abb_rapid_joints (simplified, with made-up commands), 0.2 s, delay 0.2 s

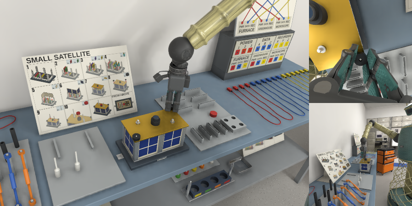R joints 129 28 34 111 -63 -49 26, 692 -159 942, 0 1 -100, 49 -87 0, 22. Torso joints 657. Camera 333 580 1518, 42 -70 -57, -82 -56 9
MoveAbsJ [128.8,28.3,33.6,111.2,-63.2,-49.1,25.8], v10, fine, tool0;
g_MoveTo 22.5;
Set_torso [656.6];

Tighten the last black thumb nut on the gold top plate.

MoveAbsJ [133.1,21.4,25.8,111.2,-53.4,-41.9,70.2], v200, fine, tool0;
g_MoveTo 0.4;
